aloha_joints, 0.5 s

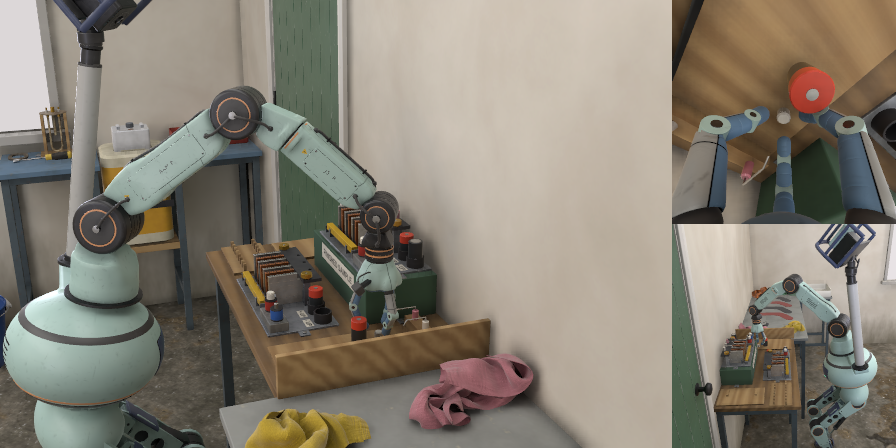R joints 27 36 86 6 49 -130, 482 -255 36, 0 0 -100, -16 99 0, 40, tips 0 -28 147, 24 14 147, -24 14 147. Torso joints 214. Base. Camera -87 -1645 782, 31 89 -33, 94 -33 -1
[0.468, 0.637, 1.496, 0.104, 0.857, -2.266, 0.28, 0.000, -0.028, 0.147, 0.024, 0.014, 0.147, -0.024, 0.014, 0.147, 0.214, 0.000, 0.000, 0.000]

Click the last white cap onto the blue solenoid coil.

[0.466, 0.659, 1.500, 0.105, 0.830, -2.267, 0.15, 0.000, -0.018, 0.146, 0.016, 0.009, 0.146, -0.016, 0.009, 0.146, 0.214, 0.000, 0.000, 0.000]
